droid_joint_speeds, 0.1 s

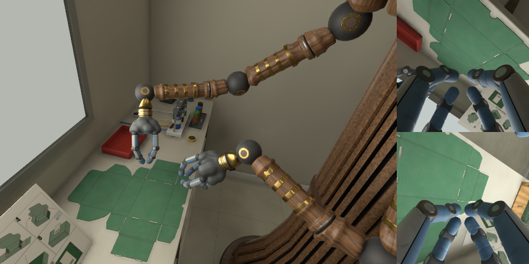R joints 18 43 -51 56 69 -85 -43, 739 -12 206, -19 57 -80, 50 76 42, 16, tips 0 -18 179, 18 0 179, 0 18 179, -18 0 179. L joints -61 -20 25 122 -13 -64 31, 552 52 211, 68 -14 -72, -71 15 -69, 28, tips 0 24 179, 23 0 179, 0 -24 179, -23 0 179. Torso joints 678. Base. Camera 501 673 846, 4 -83 -56, -98 -13 12

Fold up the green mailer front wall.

[0.01, 0.01, -0.03, 0.01, 0.02, 0.01, 0.02, 0.92, 0.000, 0.000, 0.000, 0.000, 0.000, 0.000, 0.000, 0.000, 0.000, 0.000, 0.000, 0.000, -0.01, 0.00, 0.01, 0.01, 0.01, -0.01, 0.00, 0.86, 0.000, 0.000, 0.000, 0.000, 0.000, 0.000, 0.000, 0.000, 0.000, 0.000, 0.000, 0.000, -0.091, 0.000, 0.000, 0.00]
